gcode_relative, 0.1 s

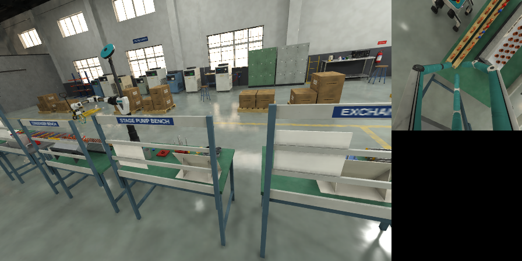R 375 -572 329, 0 19 -98, 99 15 3, 30, tips 0 -21 200, 19 11 200, -19 11 200. Base. Camera 2020 2133 1079, -83 -37 -41, -35 93 -13

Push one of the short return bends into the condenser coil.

G91 G1 X1.4 Y-0.5 Z-19.8 A-1.3 B0.4 C-1.2 S30.5
